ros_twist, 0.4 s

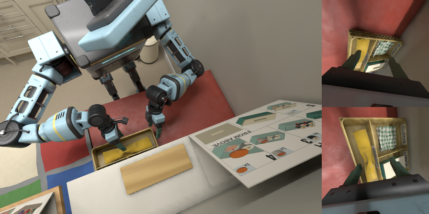R 486 -194 169, 52 7 -85, 85 -17 50, 80. L 521 -30 171, 46 -34 -82, 86 -3 50, 80. Base. Camera 650 -111 964, -26 21 -94, 54 84 4

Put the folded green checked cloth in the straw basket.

right_twist: {linear: {x: 0.000, y: 0.000, z: 0.000}, angular: {x: 0.00, y: 0.00, z: 0.00}}
right_gripper: {position: 0.080}
left_twist: {linear: {x: 0.000, y: 0.000, z: 0.000}, angular: {x: 0.00, y: 0.00, z: 0.00}}
left_gripper: {position: 0.080}
cmd_vel: {linear: {x: -0.087, y: 0.000}, angular: {z: -0.001}}
